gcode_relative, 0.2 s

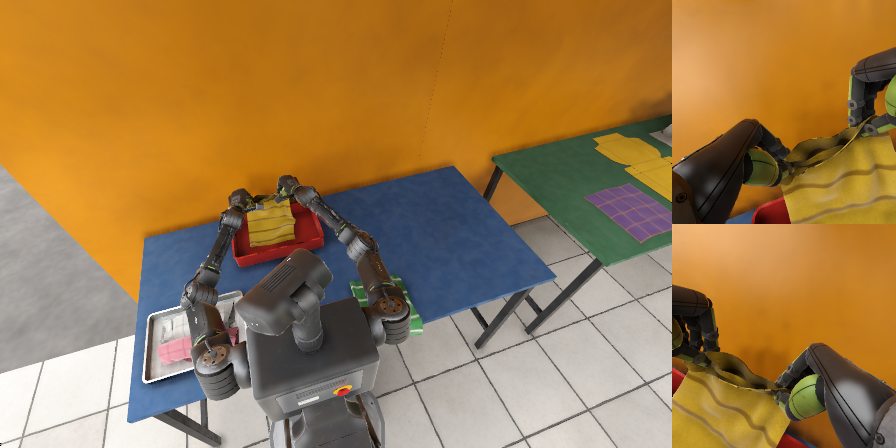R 779 -33 980, 47 33 -82, 85 8 51, 0, tips 15 35 123, 21 46 124, 3 44 123, -12 47 122, -28 88 110. L 768 95 971, 52 -28 -81, -85 -7 -52, 0, tips 17 -40 125, 23 -52 126, 6 -49 127, -12 -47 122, -28 -49 109. Base. Camera -276 16 1909, 64 -18 -74, -29 -96 -2

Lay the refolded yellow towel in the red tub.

T1 G91 G1 X1.6 Y-0.1 Z-10.0 A0.0 B-0.3 C-0.9 S0.0
T2 G91 G1 X3.5 Y-0.6 Z-9.9 A0.1 B-0.4 C-0.9 S0.2
